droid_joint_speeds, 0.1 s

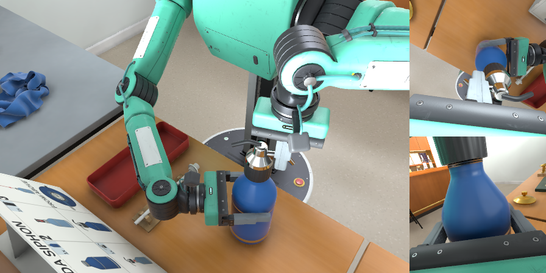R joints 57 -11 -71 56 138 -71 91, 450 319 129, -68 74 0, 74 68 0, 91. L joints 136 68 -121 121 109 -92 73, 453 350 270, 1 0 -100, 41 -91 0, 0. Torso joints 528. Camera 814 513 722, -50 -49 -71, -67 74 -3

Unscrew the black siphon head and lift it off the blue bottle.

[0.01, 0.00, 0.00, 0.01, 0.00, 0.01, 0.01, 0.26, 0.22, -0.21, -0.11, 0.37, 0.22, 0.21, 0.46, 1.00, -0.007]
